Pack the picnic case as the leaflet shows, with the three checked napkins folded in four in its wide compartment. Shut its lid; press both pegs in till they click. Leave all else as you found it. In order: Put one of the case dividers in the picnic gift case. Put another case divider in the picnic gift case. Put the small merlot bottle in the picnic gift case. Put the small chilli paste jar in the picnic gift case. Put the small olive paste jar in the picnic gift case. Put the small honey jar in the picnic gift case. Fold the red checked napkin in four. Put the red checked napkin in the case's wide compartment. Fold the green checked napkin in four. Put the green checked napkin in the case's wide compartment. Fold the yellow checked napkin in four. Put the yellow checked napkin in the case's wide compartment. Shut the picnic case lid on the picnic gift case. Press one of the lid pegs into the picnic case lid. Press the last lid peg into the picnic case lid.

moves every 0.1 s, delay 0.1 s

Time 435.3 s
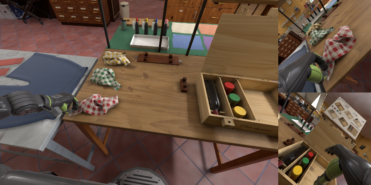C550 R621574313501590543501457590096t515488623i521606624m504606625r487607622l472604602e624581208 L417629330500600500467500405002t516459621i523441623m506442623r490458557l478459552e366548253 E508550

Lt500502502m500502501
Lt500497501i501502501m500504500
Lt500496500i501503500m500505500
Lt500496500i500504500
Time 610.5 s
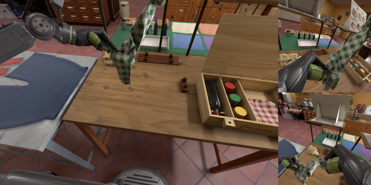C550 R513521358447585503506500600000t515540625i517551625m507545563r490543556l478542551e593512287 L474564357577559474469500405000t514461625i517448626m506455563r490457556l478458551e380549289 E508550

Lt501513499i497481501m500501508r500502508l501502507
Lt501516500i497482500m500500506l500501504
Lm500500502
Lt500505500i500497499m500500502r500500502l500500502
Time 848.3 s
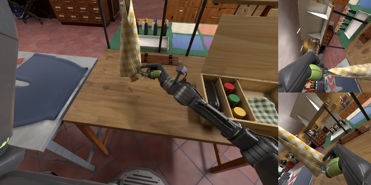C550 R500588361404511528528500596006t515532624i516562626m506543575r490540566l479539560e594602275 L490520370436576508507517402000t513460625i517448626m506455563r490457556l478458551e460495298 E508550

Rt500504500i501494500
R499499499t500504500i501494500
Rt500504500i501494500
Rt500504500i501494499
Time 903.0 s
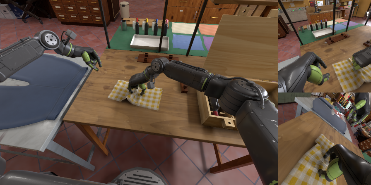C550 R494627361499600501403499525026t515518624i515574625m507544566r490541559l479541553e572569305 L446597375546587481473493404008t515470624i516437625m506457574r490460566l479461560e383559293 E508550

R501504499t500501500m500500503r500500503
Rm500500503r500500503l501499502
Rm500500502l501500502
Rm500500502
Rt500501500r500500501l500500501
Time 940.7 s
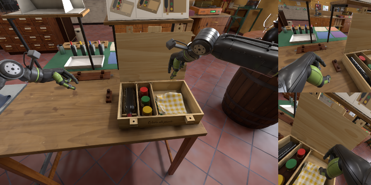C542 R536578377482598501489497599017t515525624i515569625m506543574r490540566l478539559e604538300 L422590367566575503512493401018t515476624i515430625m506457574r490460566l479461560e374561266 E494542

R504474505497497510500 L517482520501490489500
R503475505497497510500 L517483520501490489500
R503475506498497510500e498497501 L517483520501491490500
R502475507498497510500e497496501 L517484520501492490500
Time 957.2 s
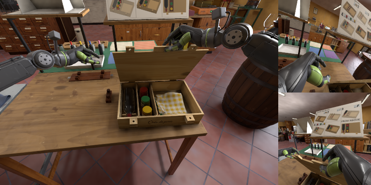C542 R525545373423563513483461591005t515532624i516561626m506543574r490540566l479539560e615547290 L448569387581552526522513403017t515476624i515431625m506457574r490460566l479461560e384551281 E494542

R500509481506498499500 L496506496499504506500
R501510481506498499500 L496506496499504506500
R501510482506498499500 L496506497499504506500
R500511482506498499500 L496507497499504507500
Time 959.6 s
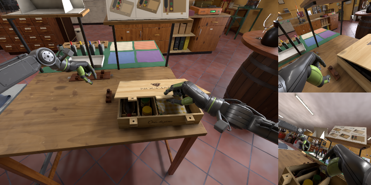C542 R527583339427557538468423555005t515532625i516561626m506543574r490540566l479539560e627574259 L438594379543590495481503402017t515476624i515431625m506457574r490460566l479461560e388553286 E494542

R500509495503500499500 L499505497499502504500e502496501
R500505497502500499500 L499503498500501503500
R499501498 L500500499500501501500
hold
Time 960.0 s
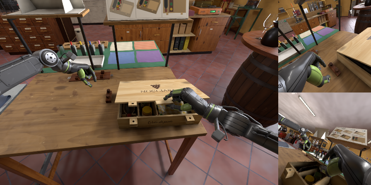C542 R527588338428557540466421551005t515532625i516561626m506543574r490540566l479539560e626579256 L437597379536593492478500402017t515476624i515431625m506457574r490460566l479461560e389552287 E494542

hold
Rt501503499 L499498499
hold
hold
Rt500503499
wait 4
L499499499
hold
hold
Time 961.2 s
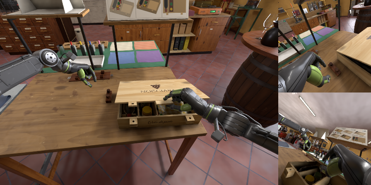C542 R527588338428557540466421551005t515533624i516561626m506543574r490540566l479539560e626579256 L437597379536593491477500403017t515476624i515431625m506457574r490460566l479461560e389552287 E494542

R500500499501500500500
R500503498t501502500
R500506497502500500500
R500507496503500499500t500501500
R500509496504500499500
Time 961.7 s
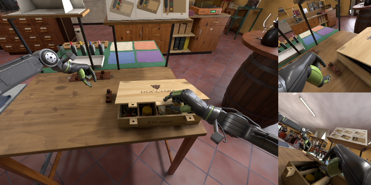C542 R527589337428556541466420550005t515533624i516561626m506543574r490540566l479539560e626581255 L437597379536593491477500403017t515476624i515431625m506457574r490460566l479461560e389552287 E494542

R500511495504499499500
R500512495504499499500
R499511496504500499500
R499511496504500499500
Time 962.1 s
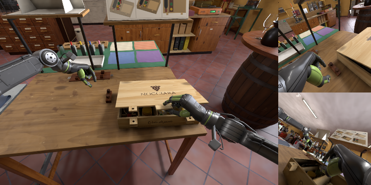C542 R527594336428554544465418544005t515532624i516561626m506543574r490540566l479539560e625585253 L437597379536593491477500403017t515476624i515431625m506457574r490460566l479461560e389552287 E494542

R500511496504500498500
R500511497503500498500
R499511497503499499500
R499510497504499499500
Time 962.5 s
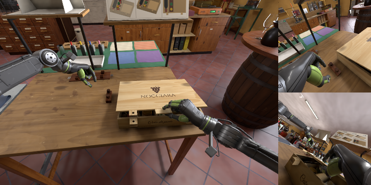C542 R527600335430553547463416540005t515532624i516561626m506543574r490540566l479539560e623589250 L437597379536593491477500403017t515476624i515431625m506457574r490460566l479461560e389552287 E494542

R500509498503500499500
R500507498503500499500
R500507498t499502500
R500506499502500499500
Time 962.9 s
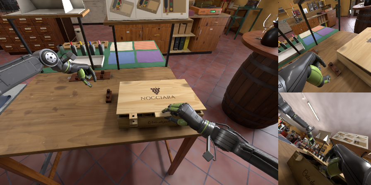C542 R527604335430552549462415536005t515532624i516561626m506543574r490540566l479539560e622593249 L437597379536593491477500403017t515476624i515431625m506457574r490460566l479461560e389552287 E494542

R500505499502500499500
R499504498502500500500t499502499
R499503499502500500500
R500503499
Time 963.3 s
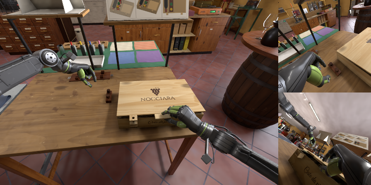C542 R527607334430551551461414533005t515532625i516561626m506543574r490540566l479539560e620595248 L437597379536593491477500403017t515476624i515431625m506457574r490460566l479461560e389552287 E494542

R500503499501500499500
R500502499
R500501499501500500500
R500501499501500500500
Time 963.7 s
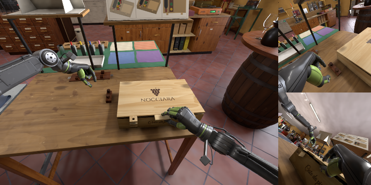C542 R527609334431550552461414532005t515533624i516561626m506543574r490540566l479539560e620596247 L437597379536593491477500403017t515476624i515431625m506457574r490460566l479461560e389552287 E494542

R500501499
R500501499501500500500t499501500
R500501499
R500501499501500499500
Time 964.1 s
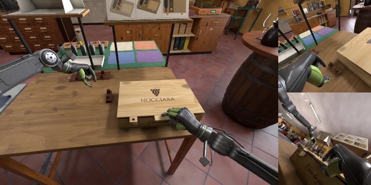C542 R527610334431550553461413531005t515532624i516561626m506543574r490540566l479539560e619597246 L437597379536593491477500403017t515476624i515431625m506457574r490460566l479461560e389552287 E494542

R500501499
R500501500501500500500
R500501500
hold
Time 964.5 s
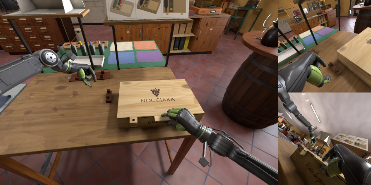C542 R527611334431549553461413530005t515532624i516561626m506543574r490540566l479539560e619598246 L437597379536593491477500403017t515476624i515431625m506457574r490460566l479461560e389552287 E494542

hold
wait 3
Rt499495500i499506500
R500499498
Rt499494499
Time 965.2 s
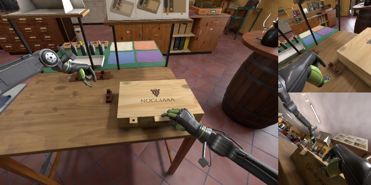C542 R527611335431549553461413529009t515529625i515563626m506543574r490540566l479539560e619598246 L437597379536593491477500403017t515476624i515431625m506457574r490460566l479461560e389552287 E494542

Rt500497500
Rt501499500
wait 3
R500500499
hold
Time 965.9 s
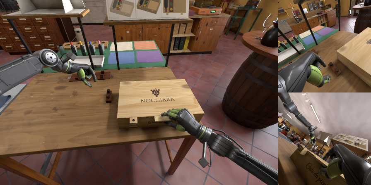C542 R527611334431549553461413529014t515526624i515567626m506543574r490540566l479539560e619598246 L437597379536593491477500403017t515476624i515431625m506457574r490460566l479461560e389552287 E494542

R500500498
hold
hold
hold
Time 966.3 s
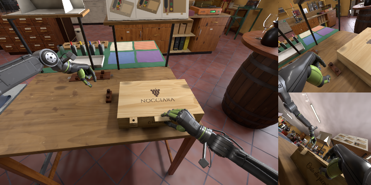C542 R527611334431549553461413529014t515526624i515567626m506543574r490540566l479539560e619598246 L437597379536593491477500403017t515476624i515431625m506457574r490460566l479461560e389552287 E494542

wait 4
Lt500501501i500498501m500500501
Lt500509502i500489502m499499510
Lt500521502i503478502m498486535
Lt501530499i506471499m499463547
Lt501527496i506478497m499442537
Li506486497m502456516
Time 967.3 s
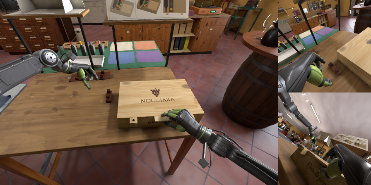C542 R527611334431549553461413529014t515526624i515567626m506543574r490540566l479539560e619598246 L437597379536593491477500403054t515495627i518409628m505444609r490460566l479461560e389552287 E494542

Lt500508498m502474502
Lm501489499
hold
hold
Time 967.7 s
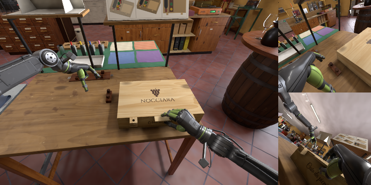C542 R527611334431549553461413529014t515526624i515567626m506543574r490540566l479539560e619598246 L437597379536593491477500403096t515513623i524395625m506397625r490460566l479461560e389552287 E494542

R503499495 L501499499501501501500t500497501i500502501m500503500
R508499490 L503499500501503502500t500488502i500512501m500513501
R516498486 L504499500501504502500m500513500
R522497485 L505499500502505503500t500487500i500511499m500512500
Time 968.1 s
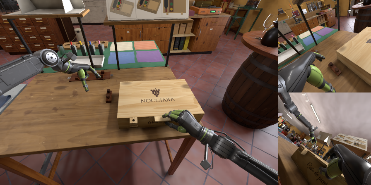C542 R529611332431549553461413529014t515526624i515567626m506543574r490540566l479539560e620596243 L437597379535593491475500403095t515509624i524399626m506399625r490460566l479461560e390552288 E494542

R524495487498499498500 L506500500502506504500t500491500i500510500m500512500
R524491490497499496500 L506501500502507504500t500490499i500511500m500512500
R524486492497500496500 L505502500502507504500t500488500i500512500m500512500
R523483494496500496500 L506503500502507504500t500489500i500511500m500512500
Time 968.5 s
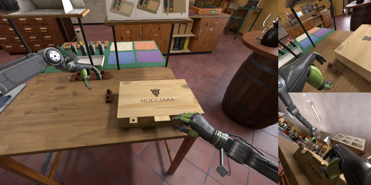C542 R539609327432552552458415531014t515526624i515567626m506543574r490540566l479539560e625585238 L439598379529595491467501406064t515494625i524415626m506416625r490460566l479461560e392552290 E494542

R521482495496500496500 L506503500502507504500t500489500i500505500m500505500
R520481496497500496500e505475490 L505503500502507504500t500492500i500505500m500505500
R521481498497500496500e502483487 L506504500502507504500t500497500
R524482500497500496500e501487486 L506504500502507504500t500501500i500501500m500501500
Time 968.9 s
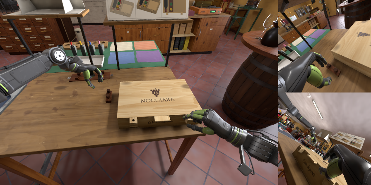C542 R549602325436559549453419536014t515526624i515567626m506543574r490540566l479539560e630571234 L442599380522597491457501410041t515481624i524425626m506426625r490460566l479461560e394553292 E494542

R525485502497500495500e500491488 L506504501502507504500t500496499i500504499m500503499r500500499l500500499
R526488503496500495500e499496490 L506505501502507504500t499500500i500501500m501500500r499500500l500500499
R527489505496500495500e499499493 L506505500502507504500t500496500i500502500m500502500
R526490507496501495500e500498497 L506505500502507504500t500501500i500499500m500499500r500500501l500500501
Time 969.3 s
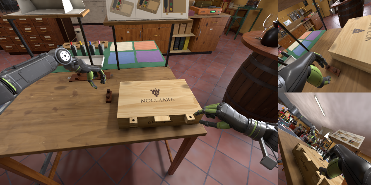C542 R561597325440566545447425540014t515526624i515567626m506543574r490540566l479539560e630567229 L444602381515598492447501415035t515478624i524428625m506429625r490460565l479461559e398554294 E494542

R524490509496501496500e500500502 L505506500502507504500m500499500
R524490510497500496500e500503506 L505508500503507504500t500501500
R524491512497500495500e501502508 L506509500503507503500
R524493513496501495500e501504511 L506511500503507503500
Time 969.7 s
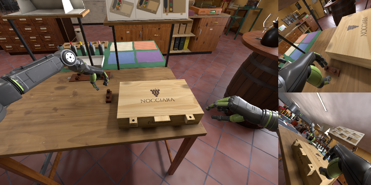C542 R572593329445572542443431544014t515526624i515567626m506543574r490540566l479539560e630567229 L447605381508599494438500421036t515479624i524428625m506428625r490460566l478461560e400555296 E494542

R523493514497501496500e501504514 L505511500503507503500
R522494514497501496500e501503515 L505512500503507503500
R522495516497500495500e502499518 L505511500503506502500
R521496516497500495500e502498519 L504510500502505502500
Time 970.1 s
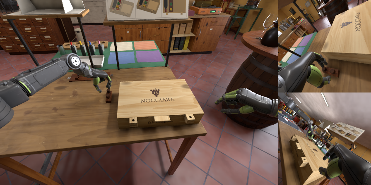C542 R583591335450578538439437548014t515526624i515567626m506543574r490540566l479539560e630568234 L449611382503600497430500429036t515479624i524428625m506428625r490460566l478461560e403558297 E494542

R515497512498501497500e501499514 L502507500502504502500
R509497507499501498500e500500509 L502504499
R504498502 L501502498501501500500
hold
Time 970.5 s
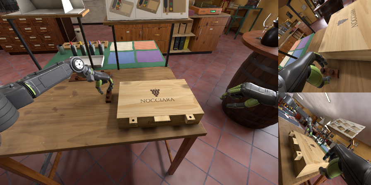C542 R590590341454581536436442550014t515526624i515567626m506543574r490540566l479539560e630568240 L451614382500600500426500433036t515479624i524428625m506428625r490460566l478461560e404560298 E494542

R499499499500500500500
hold
hold
hold
hold
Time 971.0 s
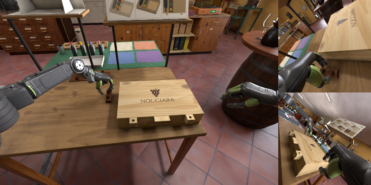C542 R591590341454582536436442550014t515526624i515567626m506543574r490540566l479539560e630568240 L451615382500600500426500433036t515479624i524428625m506428625r490460566l478461560e404560298 E494542

L499501499
L499503499
L500507499
L500509499
L499510499
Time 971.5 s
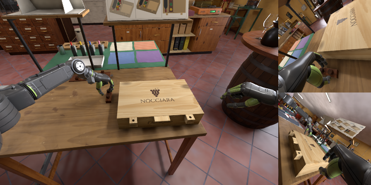C542 R591590341454582536436442550014t515526624i515567626m506543574r490540566l479539560e630568240 L451617382500600500426500433036t515479624i524428625m506428625r490460566l478461560e404561298 E494542

L499511499
L500511499
L500510499
L499507499
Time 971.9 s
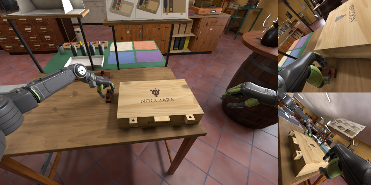C542 R591590341454582536436442550014t515526624i515567626m506543574r490540566l479539560e630568240 L451622382500600500426500433036t515479624i524428625m506428625r490460566l478461560e405564298 E494542

L499504499
L499501499
hold
hold
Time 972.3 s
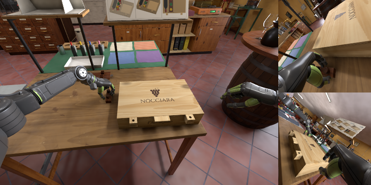C542 R591590341454582536436442550014t515526624i515567626m506543574r490540566l479539560e630568240 L451625382500600500426500433036t515479624i524428625m506428625r490460566l478461560e405565298 E494542

hold
Lt500495500i500504500m500505500
hold
Lt500495500i500504500m500505500
Lt500496500i500504500m500505500
Lt500496500i500504500m500505500
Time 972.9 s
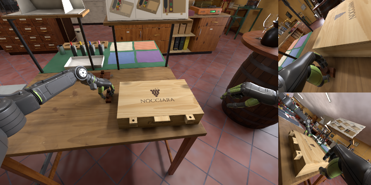C542 R591590341454582536436442550014t515526624i515567626m506543574r490540566l479539560e630568240 L451625382500600500426500433027t515474624i524431625m506432625r490460566l478461560e405565298 E494542

Lt500496500i500504500m500505500
Lt500496500i500504500m500505500
Lt500496500i500504500m500505500
Lt500501500i500504500m500500499
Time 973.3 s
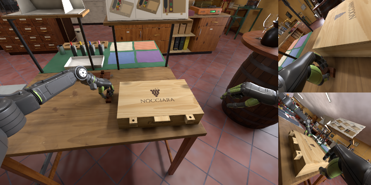C542 R591590341454582536436442550014t515526624i515567626m506543574r490540566l479539560e630568240 L451625382500600500426500433018t515470624i524436625m506438625r490460566l478461560e405565298 E494542

Li500504501m500499500
Lt500493499i500501500m500504499l500500499
Lt502481494i499506497m499509497r500500497l501500498
Lt502480494m499510497l501500497
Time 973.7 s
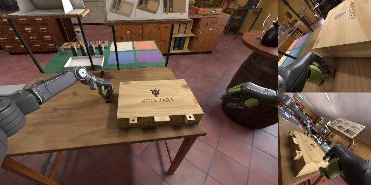C542 R591590341454582536436442550014t515526624i515567626m506543574r490540566l479539560e630568240 L451625382500600500426500433017t515471625i524439626m506439625r490460566l478461560e405565298 E494542

Lt502479492i498509496m499511495r500500497
Lt501480493i498510497r500500497l501500497
Lm500511495r500500497
Lr500500497l501500498
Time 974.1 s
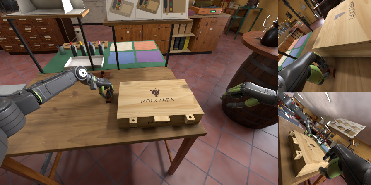C542 R591590341454582536436442550014t515526624i515567626m506543574r490540566l479539560e630568240 L451625382500600500426500433013t516467624i524439625m505440625r490460563l479461557e405565298 E494542

Lr500500497l500500498
hold
Lr500499497l500500498
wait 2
Lt500480493r499499499l500499499
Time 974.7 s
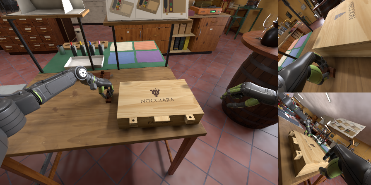C542 R591590341454582536436442550014t515526624i515567626m506543574r490540566l479539560e630568240 L451625382500600500426500433013t516467624i524439625m506440625r491459558l479461553e405565298 E494542

hold
hold
Lr500499499l500499499
hold
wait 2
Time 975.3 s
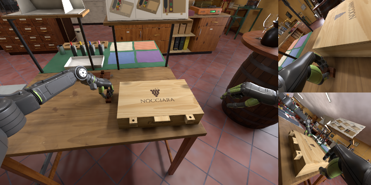C542 R591590341454582536436442550014t515526624i515567626m506543574r490540566l479539560e630568240 L451625382500600500426500433013t516467624i524439625m506440625r490458556l478459551e405565298 E494542

L499497499
L499495499
L499494499
L500494499
L500493499
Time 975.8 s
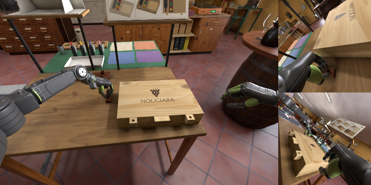C542 R591590341454582536436442550014t515526624i515567626m506543574r490540566l479539560e630568240 L451623382500600500426500433013t516467624i524439625m506440625r490458556l478459551e405565298 E494542

L499493499
L499493499
L499494499
L499493499
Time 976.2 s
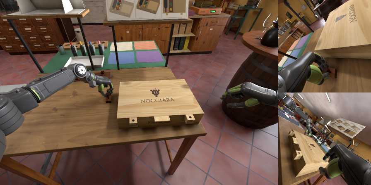C542 R591590341454582536436442550014t515526624i515567626m506543574r490540566l479539560e630568240 L451621382500600500426500433013t516467624i524439625m506440625r490458556l478459551e405564298 E494542

L499493498
L499493498t499481493i498510496m500512494r500499499l500499500
L499494499
L500493499
